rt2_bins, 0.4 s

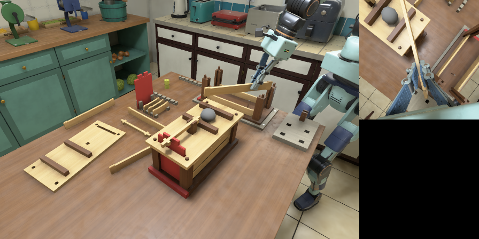R 645 64 239, 30 -11 -95, -14 -99 7, 7. Base. Camera 1165 656 625, -29 -75 -60, -94 35 0

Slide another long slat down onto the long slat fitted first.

0 76 71 118 135 127 43 255 128 128 128
